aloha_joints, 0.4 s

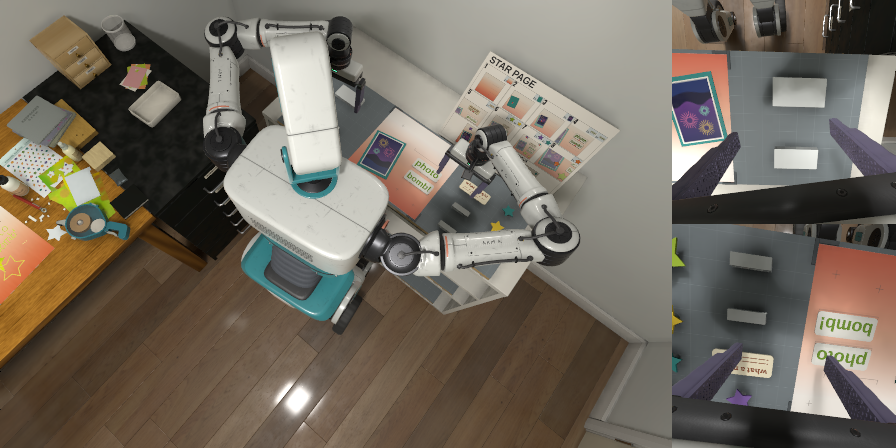R joints 110 58 -118 110 -83 77 -123, 431 -284 77, 0 1 -100, 14 99 1, 117. L joints 96 41 -86 104 96 -97 67, 444 168 151, 0 0 -100, -4 100 0, 128. Torso joints 323. Base. Camera -201 -217 1152, 27 16 -95, 53 -85 1
[1.673, 0.707, -1.500, 1.821, 1.681, -1.685, 1.167, 1.00, 1.926, 1.004, -2.053, 1.913, -1.443, 1.336, -2.152, 0.92, 0.323, 0.000, 0.000, 0.000]

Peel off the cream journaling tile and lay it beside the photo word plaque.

[1.673, 0.707, -1.500, 1.821, 1.681, -1.686, 1.167, 1.00, 1.894, 1.079, -2.058, 1.762, -1.461, 1.349, -2.358, 0.92, 0.323, 0.000, 0.000, 0.000]
